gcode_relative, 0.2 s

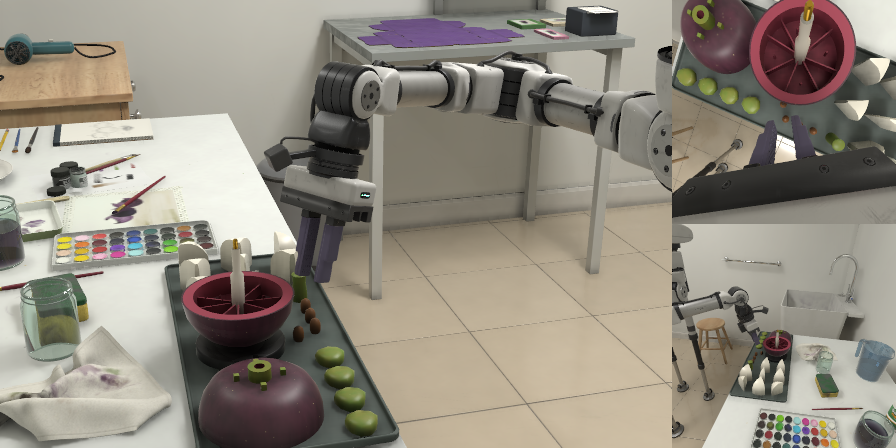R 702 -19 91, 21 23 -95, 74 -67 0, 22. Camera 694 1032 568, -2 -93 -37, -100 2 -1

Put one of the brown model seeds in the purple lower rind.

G91 G1 X0.4 Y-0.4 Z-1.4
